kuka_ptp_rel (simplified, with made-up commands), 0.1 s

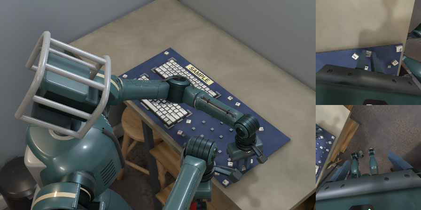R joints 120 41 -95 109 -63 97 -111, 390 -146 289, 0 0 -100, 0 -100 0, 110. L joints 64 26 -65 77 64 -97 -25, 536 151 27, 0 0 -100, -94 -35 0, 15. Torso joints 372. Base. Camera 385 -846 1395, -8 68 -72, 100 4 -7

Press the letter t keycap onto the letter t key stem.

L: PTP_REL {A1 0.54, A2 0.06, A3 0.32, A4 0.43, A5 0.38, A6 -0.83, A7 0.22}
L: GRIP(11.4)
